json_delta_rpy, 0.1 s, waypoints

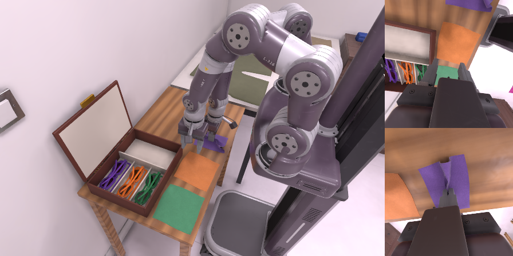R 313 -67 23, 1 0 -100, -1 -100 0, 3. L 343 122 147, 0 0 -100, -100 0 0, 50. Base. Camera 160 667 813, 23 -67 -70, -93 -37 5

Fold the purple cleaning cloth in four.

{"right": {"position": {"x": -0.6, "y": -0.1, "z": 23.7}, "rotation": {"roll": 0.2, "pitch": 0.1, "yaw": 0.4}, "grip": 0.00}, "left": {"position": {"x": 0.3, "y": 0.5, "z": -0.3}}, "base": {"forward": 0.3, "left": 0.2, "turn_left": 0.0}}
